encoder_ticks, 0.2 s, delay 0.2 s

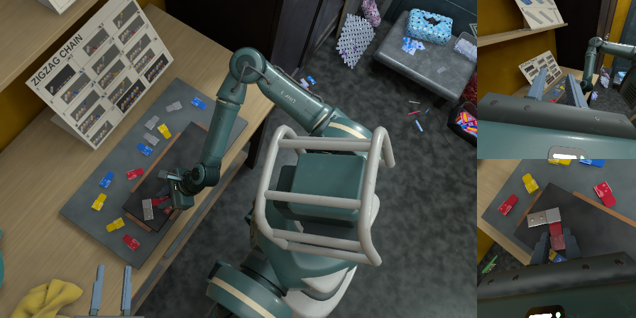R joints 100 7 -123 114 -142 47 91, 408 93 52, 46 45 -77, 71 -71 0, 25. L joints 25 56 53 125 -55 86 -19, 282 313 471, 57 -82 -7, -79 -53 -31, 35. Torso joints 354. Base. Camera 92 279 1229, 16 -34 -93, -83 -56 6
3191,2127,653,3340,428,2577,3089,25,2327,2681,2648,3465,1419,3029,1827,35,354,0,0,2048

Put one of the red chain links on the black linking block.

3190,2100,655,3286,459,2552,3066,23,2327,2679,2649,3466,1419,3030,1826,35,355,0,0,2048
